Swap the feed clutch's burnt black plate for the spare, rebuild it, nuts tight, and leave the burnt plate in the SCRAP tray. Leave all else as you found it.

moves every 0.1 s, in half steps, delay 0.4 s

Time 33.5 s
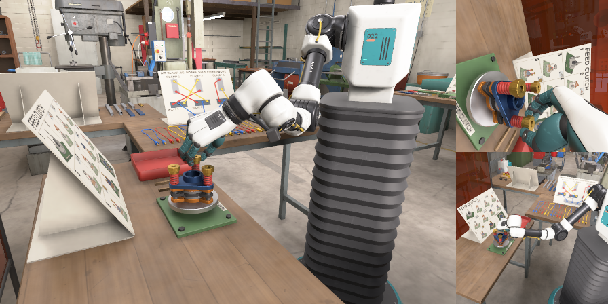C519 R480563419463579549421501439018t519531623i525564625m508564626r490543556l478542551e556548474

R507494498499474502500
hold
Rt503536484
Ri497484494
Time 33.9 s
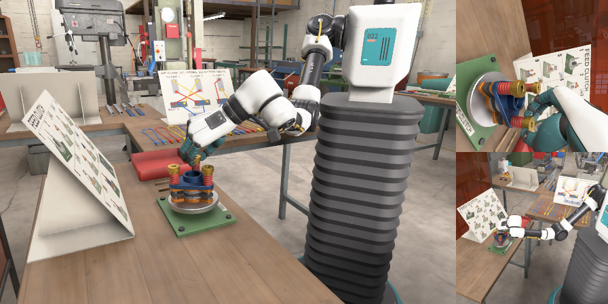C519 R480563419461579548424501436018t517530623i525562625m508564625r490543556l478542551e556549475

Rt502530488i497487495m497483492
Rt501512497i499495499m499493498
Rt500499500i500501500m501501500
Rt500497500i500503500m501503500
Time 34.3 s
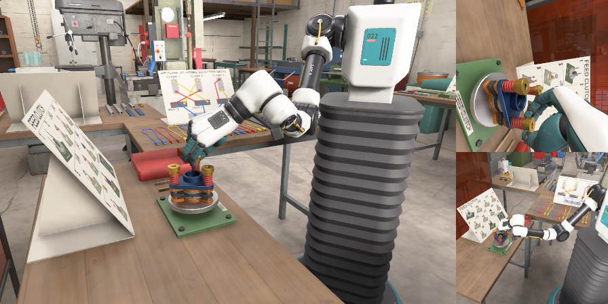C519 R480563419455578543431500428018t514529623i524561624m508564625r490543556l478542551e557552478

Rt500496500i500505500m501505500
Rt500492500i500511500m500510500r500499502l500499501
Rt501492500i499511500m499508500r500498506l501498505
Rt501495500i499507500m499504500r500498505l500498504
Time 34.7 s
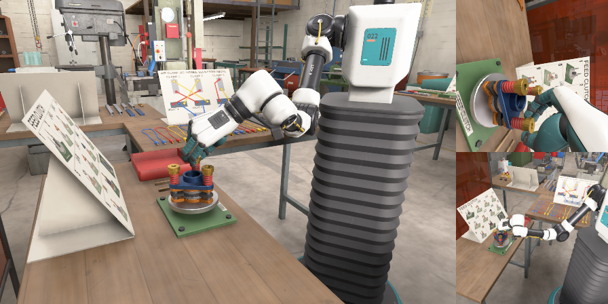C519 R480563418455578543431500427022t514527624i525562625m508565626r490543556l478542551e557552478

Rt501499500i499502500m499500500r500498504l501498506
Rr500499505
Rm499500500l501499504
Rr500501503
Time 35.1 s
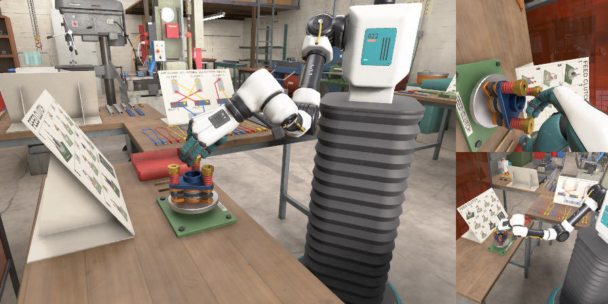C519 R481563418455578543431500427040t515519624i524574625m508574625r490541559l478540553e557552478

Rr500500502
hold
R501496503498500499500
R500496504491496490500
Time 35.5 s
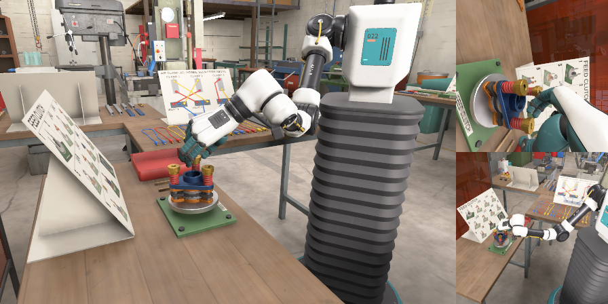C519 R480563418455578543431500427040t515519624i524574625m506574625r490540565l479539559e557552478

R500494506482492480500
R498492506476490474500
R498492506475490471500
R498492506475490469500
R498494506477490470500
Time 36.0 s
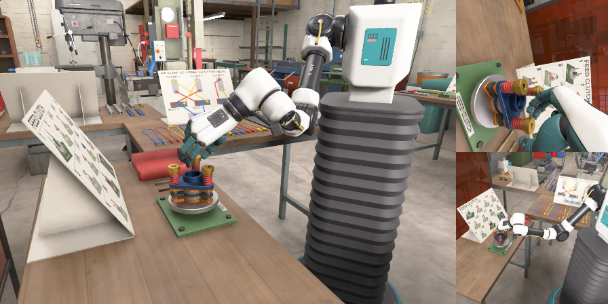C519 R480563418458582539433500426040t515519624i524574625m506574625r490540566l479539559e556552479

R498494506477492470500
R498494506477492470500
R496492505477490470500
R496494505479490471500
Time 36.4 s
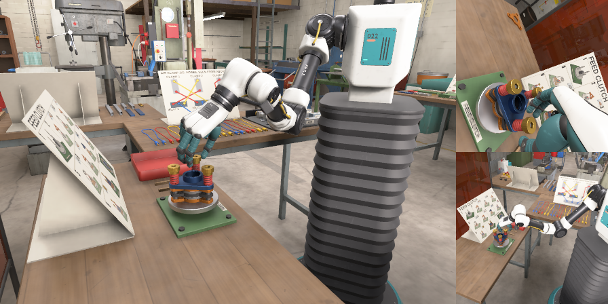C519 R480563419474594521438500421040t515519624i524574625m506574625r490540566l479539559e548553485

R499496504486494480500
hold
hold
hold
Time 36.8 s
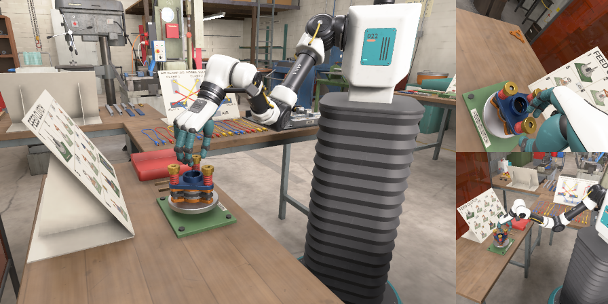C519 R480563419494600505444500417040t515519624i524574625m506574625r490540566l479539559e537551494

hold
hold
R513496473
R519496451
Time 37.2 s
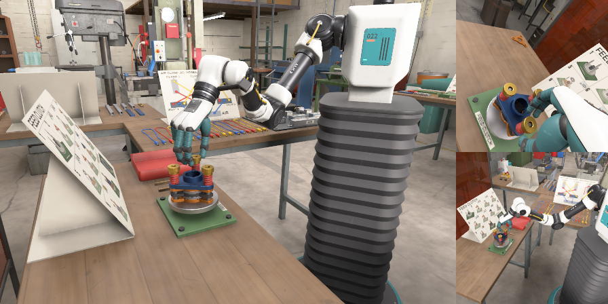C519 R480563419500600501445501416040t515519624i524574625m506574625r490540566l479539559e533550498

R501496468
R471496508
R450496534
R445498548t496501500
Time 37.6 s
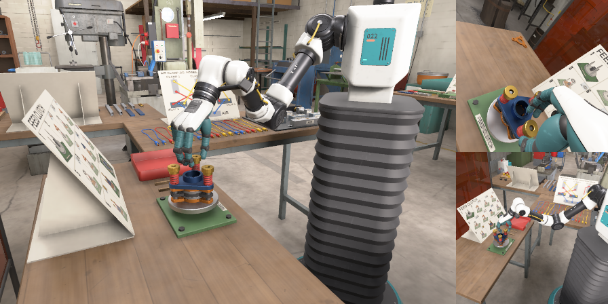C519 R481563416500600500445500416040t515519624i524574625m506574625r490540566l479539559e534550496

R469498565
R508498569t490509499
R549496534t498503500
R572494487t500501500
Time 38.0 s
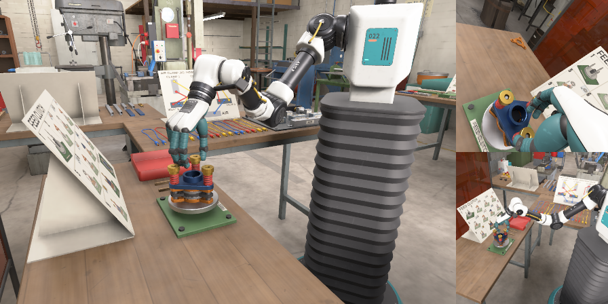C519 R476562416501600500445501416046t525513624i524574625m506573625r490540566l479539559e532548494

R579494457
R577496446i501493500
R531498441t501499500i501490500
R476496446i500497500m501493499
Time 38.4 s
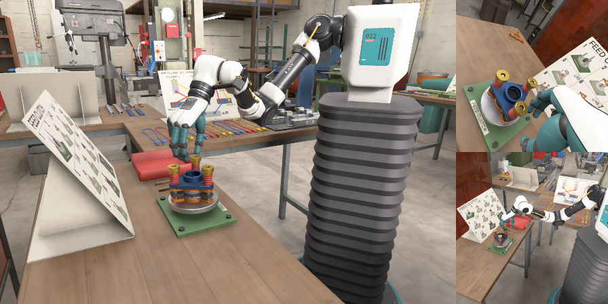C519 R477563426500600500445500417039t513521624i523576625m506574625r490540566l479539559e528550507

R442496478i501500500m500498500
R439498513i500501500
R444496534m500501500
R449496543t495502500
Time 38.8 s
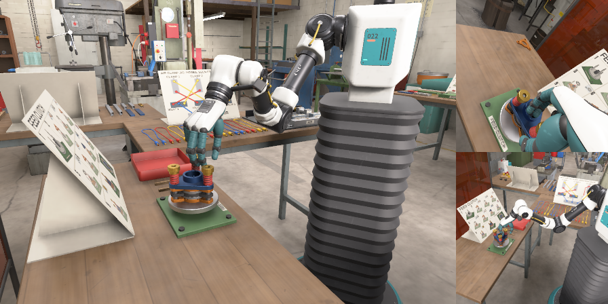C519 R486562415500600501445500417039t515520624i524573625m506575626r490540566l479539559e539553495

R474496561
R513498567t493508499
R549496534t499502500
R569494488
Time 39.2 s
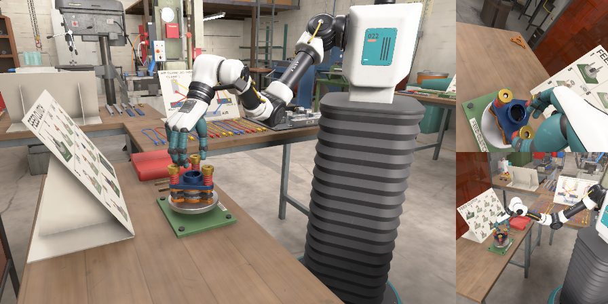C519 R476562417501600501445501416047t523512625i524573625m506573625r490540566l479539559e532548494

R577494457t502499500
R577496444i501494499
R533498442i501490499m501495499
R475496448i500498500m501494499
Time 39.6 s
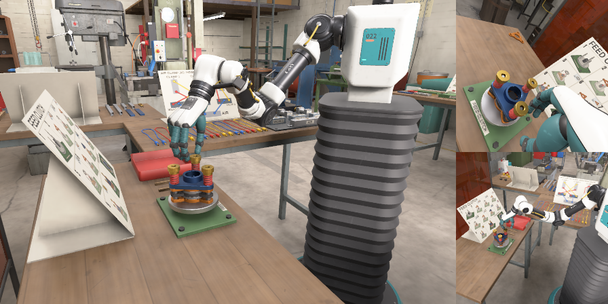C519 R477562426499600500445500417039t514521624i523575626m506574625r490540566l479539559e528550507

R442496478
R440498511
R445496532m499500500
R449496543
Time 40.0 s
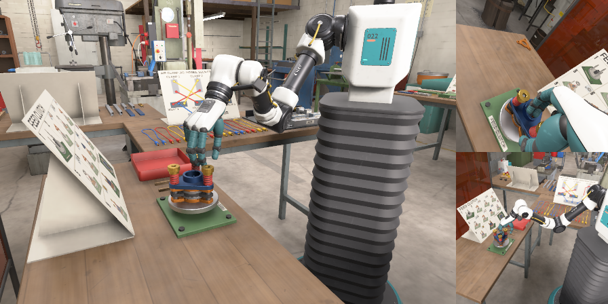C519 R486562415500600501445500417039t515520624i524573625m506575625r490540566l479539559e539553495

R474496561t490507500
R513498567t493508499m500501500
R549496534t498502500
R568494485t500501500
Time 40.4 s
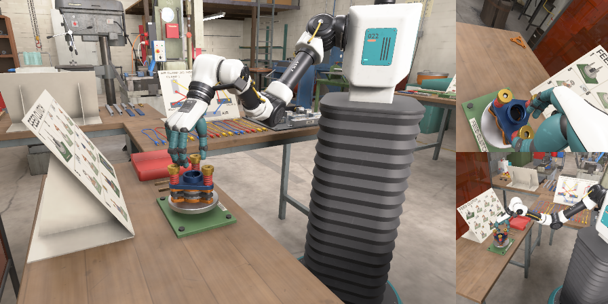C519 R476562417501600501445501416047t523511625i524573625m506573625r490540566l479539559e532547494

R577494457t502499500
R577496444i501494499
R533496442i501490499
R476496446i501498500m501493499
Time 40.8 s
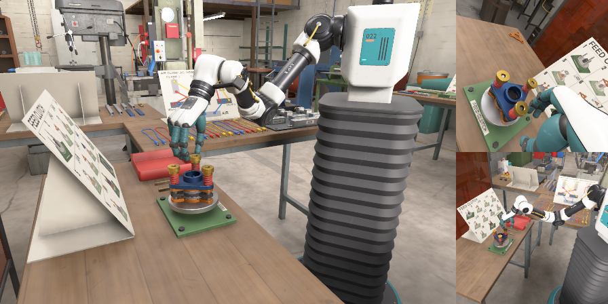C519 R477562426499600500445500417039t513521624i523575626m506574625r490540566l479539559e528550507

R442496478i501500500m500498500
R439498513i500501500
R444496534m500501500
R451496543t494502500
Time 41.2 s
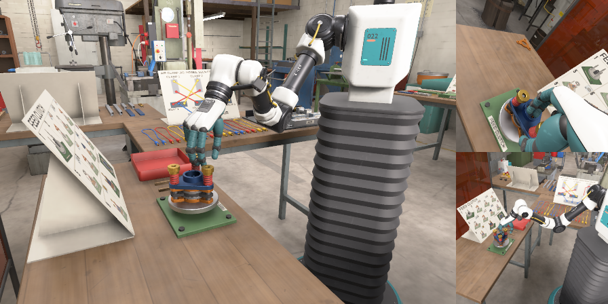C519 R486562415500600501445500417039t515520624i523573625m506575625r490540566l479539559e539553495

R475496559t490507500
R513498567t494508499
R549496534t499502500
R563494488
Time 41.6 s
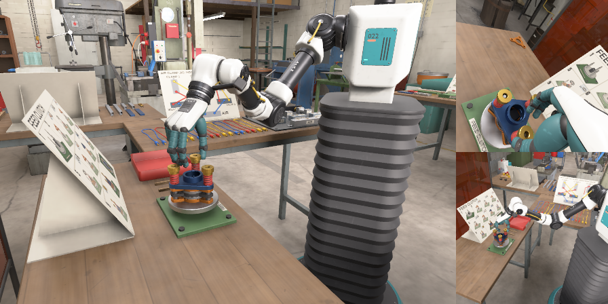C519 R476562417501600501445501416047t523511625i524574625m506573625r490540566l479539559e532547494

R540494457t501499500
R515498454
R497498473i501493500
Ri500498500
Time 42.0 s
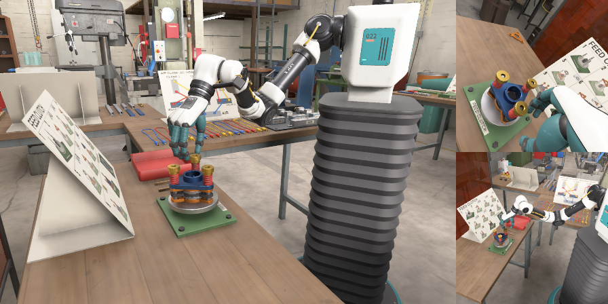C519 R477562426499600500445500417039t514521624i523575625m506574625r490540566l479539559e528549507

hold
Ri500501500
hold
hold
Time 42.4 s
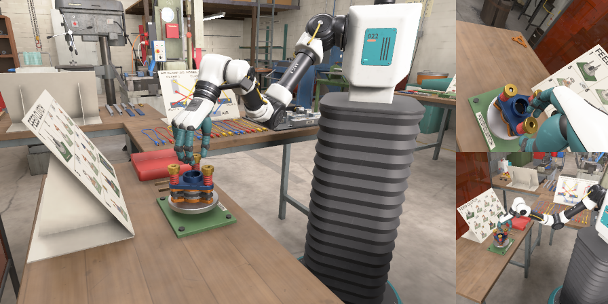C519 R480562419500600501445501416039t515520624i524573625m506574625r490540566l479539559e533550498

R505494498
hold
hold
R502496501
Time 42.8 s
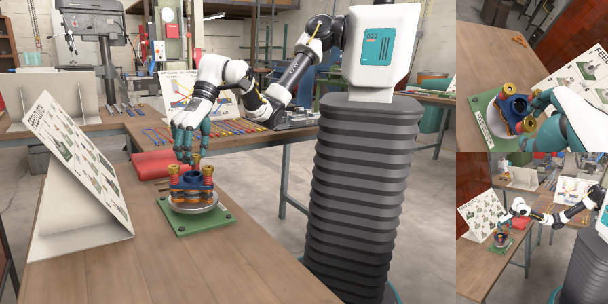C519 R480562419500600500445500416039t515520624i524574625m506574625r490540566l479539559e533550498

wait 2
R515494472
R519494450
R500494468
R469496507
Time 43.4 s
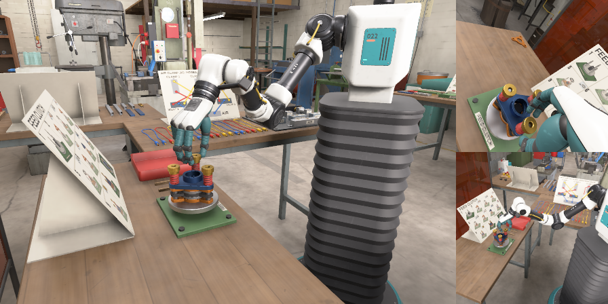C519 R480562419500600500445500416039t515520624i524574625m506574625r490540566l479539559e533550498

R450496534
R450496547
R472496566t490504500
R507496571t489510499
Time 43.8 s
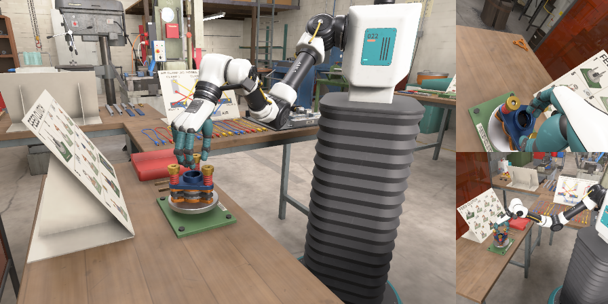C519 R480562413500600501445501416040t516519624i524574625m506574625r490540566l479539559e536548490

R547498533t497503500
R570494486t499501500
R579494455
R577496446i501493499
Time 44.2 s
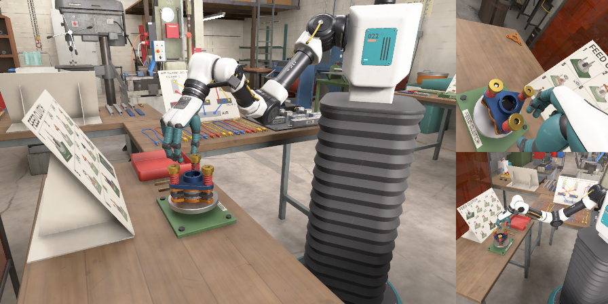C519 R473562423500600500445500417041t516518624i524574625m506574625r490540566l479539559e528547500

R531498441i500491499m501494499
R473496447i500498500m501495499
R442496478
R439498513
